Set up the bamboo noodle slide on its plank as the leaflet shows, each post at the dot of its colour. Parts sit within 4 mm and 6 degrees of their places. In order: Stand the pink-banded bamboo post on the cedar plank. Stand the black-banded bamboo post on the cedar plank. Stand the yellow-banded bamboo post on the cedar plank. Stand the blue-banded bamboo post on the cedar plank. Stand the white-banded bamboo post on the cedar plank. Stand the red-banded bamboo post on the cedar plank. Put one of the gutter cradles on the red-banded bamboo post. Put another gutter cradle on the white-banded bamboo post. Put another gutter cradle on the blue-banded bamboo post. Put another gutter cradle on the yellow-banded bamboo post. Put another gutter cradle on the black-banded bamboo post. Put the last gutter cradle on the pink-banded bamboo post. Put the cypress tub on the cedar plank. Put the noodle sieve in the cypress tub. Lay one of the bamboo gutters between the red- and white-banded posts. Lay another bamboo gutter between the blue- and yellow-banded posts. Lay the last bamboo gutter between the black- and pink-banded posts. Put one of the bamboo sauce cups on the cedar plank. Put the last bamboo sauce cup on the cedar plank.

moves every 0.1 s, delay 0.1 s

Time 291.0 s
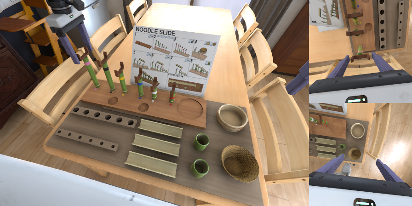C551 R589557297500600500595500469128e625506234 L421585383500600500474500403090e408521310 E514552

R499543526500515500500 L509465489
R499546527500515500500 L517471477
R499546528501515500500 L525482466
R499546528501514500500 L529494460
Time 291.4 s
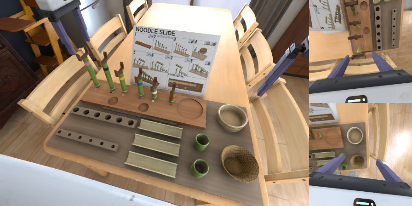C551 R588577308500600499585500448128e622512244 L427573376500600501474501403090e401515304 E514552

R499546528501514500500e491512524 L530504458499500500472e479498485
R499547528501515500500e489513524 L531511459e483499487
R498546528501515500500e488517524 L531514459
R498547527501515500500e487520524 L530517459
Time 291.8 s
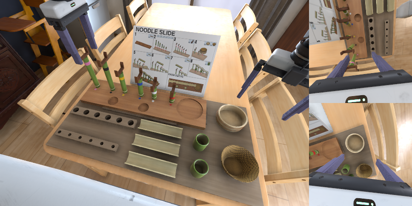C551 R587597320500600499572500430128e617518255 L440575358499600501474501403075e393514299 E514552

R499547526501515499500e485521524 L530518460
R500544522501515499500e486521520 L529520461
R500540518501514500500e487521517 L529521461
R500530511501508500500 L529521461
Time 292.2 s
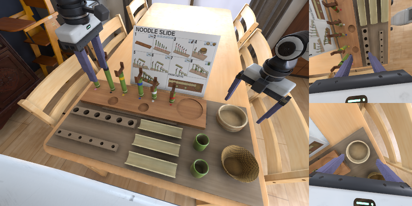C551 R587617330500600499554499416128e611528265 L453583341499600501474501403062e391516298 E514552

R500519503 L529522461
R500509500 L529523462
R500503500501500500500 L529523463
L528523463
